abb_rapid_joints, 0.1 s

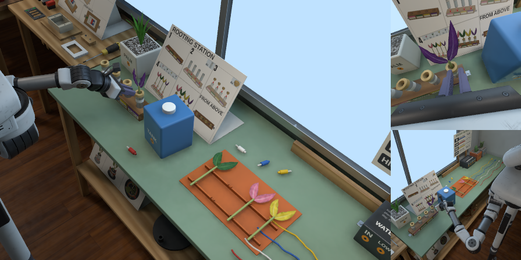R joints -100 73 97 130 131 48 149, 715 164 145, 77 -11 -62, -14 -99 0, 14. Torso joints 670. Base. Camera 84 -812 1156, 49 48 -72, 74 -67 6
MoveAbsJ [-99.6,73.5,97.4,130.2,131.1,48.4,149.1], vmax, fine, tool0;
g_MoveTo 13.6;
Set_torso [669.6];
Set_base [0.0,0.0,0.0];

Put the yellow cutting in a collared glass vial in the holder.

MoveAbsJ [-91.7,80.4,90.0,133.8,123.3,61.9,140.2], vmax, fine, tool0;
Set_base [0.2,-0.2,0.0];
